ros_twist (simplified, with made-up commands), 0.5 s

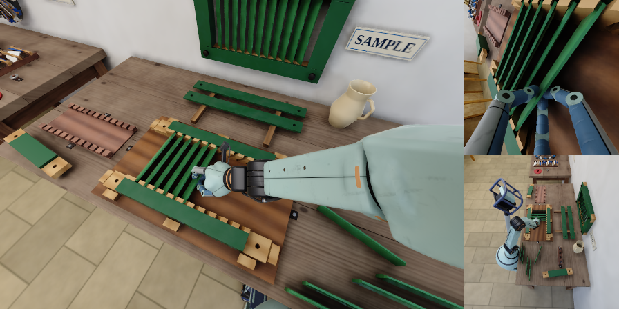R 220 426 24, 2 76 -66, 0 -66 -76, 4, tips 0 -13 147, 6 6 145, -6 6 145. Base. Head 23 56. Camera 42 238 517, 51 22 -83, 39 -92 0

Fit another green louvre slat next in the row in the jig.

twist: {linear: {x: 0.000, y: 0.000, z: -0.001}, angular: {x: 0.00, y: 0.00, z: 0.00}}
gripper: {position: 0.030}
thumb: {thumb_x: 0.000, thumb_y: -0.048, thumb_z: 0.013}
index: {index_x: 0.051, index_y: 0.030, index_z: 0.019}
middle: {middle_x: -0.052, middle_y: 0.029, middle_z: 0.020}
cmd_vel: {linear: {x: 0.000, y: 0.000}, angular: {z: 0.000}}
head: {pan: 0.00, tilt: 0.00}
